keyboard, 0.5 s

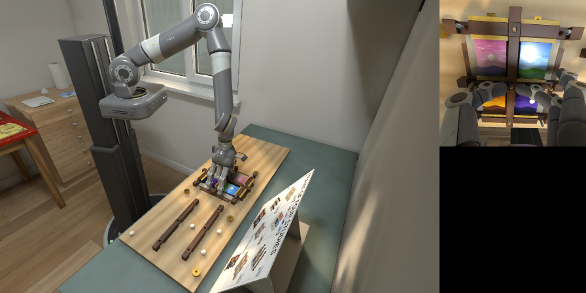R 32 678 798, 2 100 -2, -54 0 -84, 15, tips 0 -22 158, 30 95 176, 0 16 160, -30 94 176. Base. Camera 729, 0 54 84, 100 -1 0

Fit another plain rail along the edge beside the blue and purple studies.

> a1 r19 z13 thumb 0 -3 0 index 0 18 -10 middle 0 8 0 ring 0 21 -12
